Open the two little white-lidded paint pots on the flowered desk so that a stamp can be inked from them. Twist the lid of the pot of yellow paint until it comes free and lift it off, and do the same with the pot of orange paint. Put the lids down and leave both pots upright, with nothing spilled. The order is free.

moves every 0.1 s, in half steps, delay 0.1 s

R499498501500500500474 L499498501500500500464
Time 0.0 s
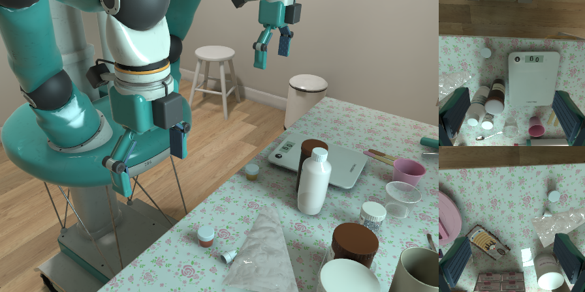C532 R479578354500600500557500582096e423522399 L529570451500600500557500582096e493513513

R506500514508510494500 L495510493500518500500
R516506533521526486500 L492532482500546500500
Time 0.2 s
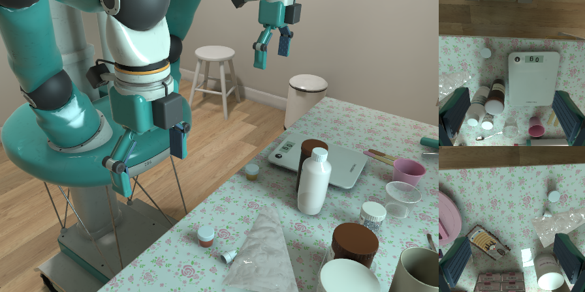C532 R479578355500600501557499582096e423522399 L529571451500600500558500582094e493513513

R520510546532534483500 L490550472500564500500
R523512551535536483500 L489562468500570500500
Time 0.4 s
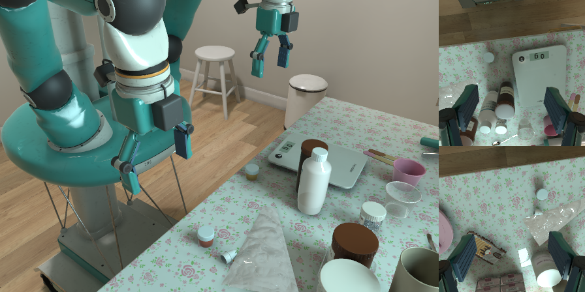C532 R481579359507599510566488574079e422521399 L528575448500600500573500568072e493513512

R524514554538538486500 L486568468500570500500
R524514554539538487500 L486568471499570499500
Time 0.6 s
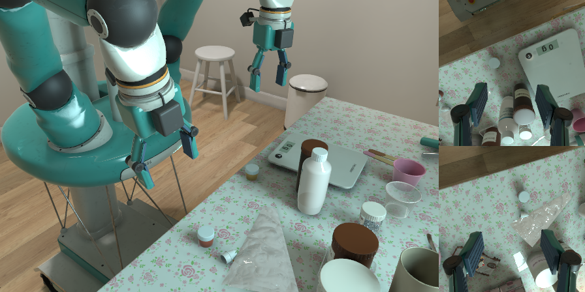C532 R484581365515597521574475562070e421521399 L527583445500600500589500546060e494515509

R525516553539536490500 L489568474499570499500
R524516554541534491500 L489570474500570500500
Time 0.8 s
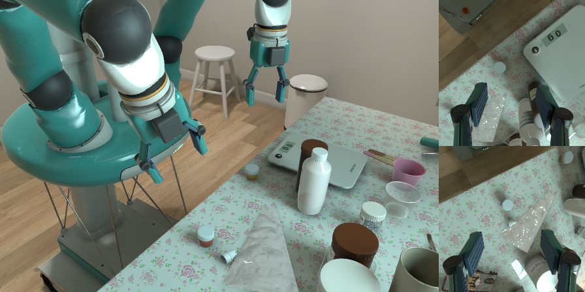C532 R486583370522592533581464547070e419521398 L526590441500600500598500522060e495516506

R523518551542532493500 L492572476499570501500
R522520550544532494500 L492574479499570501500
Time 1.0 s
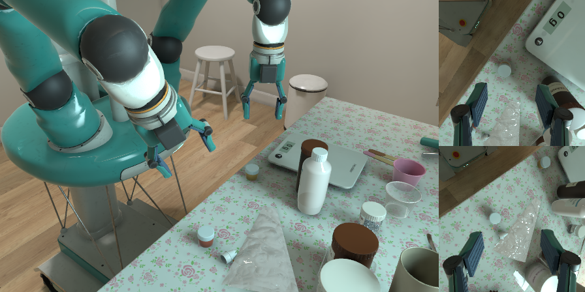C532 R489585376529585543585456530070e418522397 L525598439500600500600500496060e497518502

R522522550547530497500 L494568483499568499500
R521524549547528499500 L494562486499568499500
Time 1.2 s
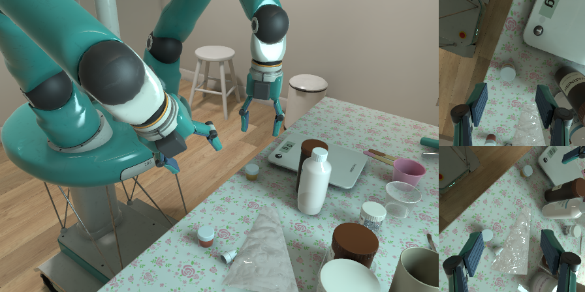C532 R491587382536577552586451512070e418522396 L524607436499600500595501470060e498521499

R522526547547526499500 L495548490500570500500
R520526546548524501500 L497536494500570500500
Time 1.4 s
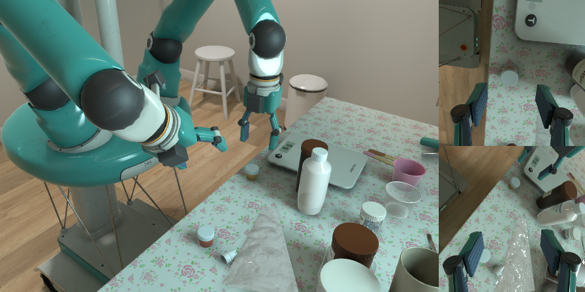C532 R494590387542567561587451495070e418524395 L523613435500600500585500447060e500523496

R514520535534516501500 L497520497499552499500
R505508515516508501500
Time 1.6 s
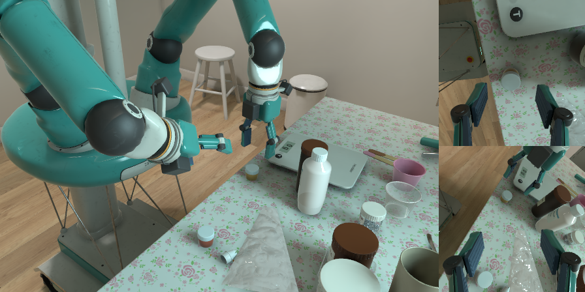C532 R496594391547556568586454479070e419526392 L523617434500600500569500427060e501525494

L499496501500504500500
hold
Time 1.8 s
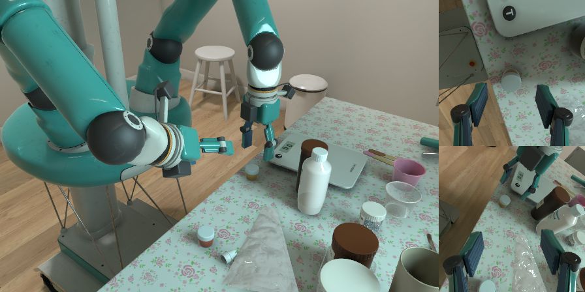C532 R496594392548554569586455476070e420527392 L523617434500600500565500424060e501525494

hold
hold
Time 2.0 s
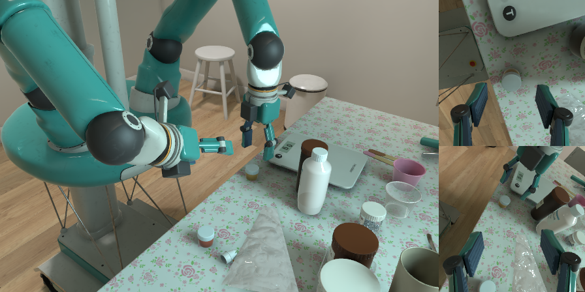C532 R496594392548554569586455476070e419527392 L523617434500600500565500424060e501525494

hold
R499494501 L499496501
